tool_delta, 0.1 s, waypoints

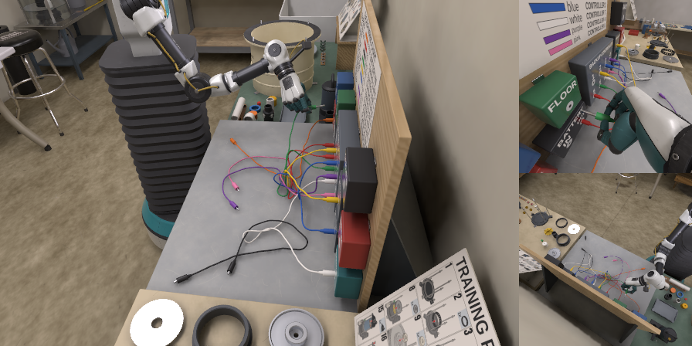R 139 622 1056, 54 84 -5, -10 0 -99, 1, tips 18 34 106, 19 56 107, 7 45 62, -10 43 56, -22 42 51. Base. Camera 1583, -3 64 77, 100 5 0

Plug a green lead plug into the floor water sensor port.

R511502514496499504499t502520488i504482488m500499501r500500500l500500500 B500500500
